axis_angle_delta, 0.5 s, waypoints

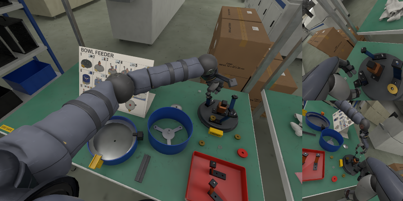R 419 -332 1132, -1 0 -100, 58 82 0, 23, tips 15 21 124, 15 74 126, 6 44 74, -10 40 66, -21 40 59. L 667 -84 968, 1 -2 -100, -84 55 -2, 36, tips 15 -21 125, 24 -72 125, 7 -72 125, -10 -40 61, -21 -40 55. Base. Head 20 48. Camera 125 27 1439, 63 23 -74, 34 -94 0

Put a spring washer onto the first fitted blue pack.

right position: 0.0 0.0 0.0; gripper: 2.3; thumb: 0.0 0.0 0.0; index: 0.0 0.0 0.0; middle: 0.0 -0.1 0.0; ring: 0.0 0.0 0.0; little: -0.1 0.0 0.0
left position: 0.0 0.1 1.7; gripper: 3.7; thumb: 0.0 0.1 0.0; index: 0.0 0.0 0.0; middle: 0.0 0.0 0.0; ring: 0.0 0.0 0.3; little: 0.1 0.2 0.3
base: 0.0 0.0 0.0
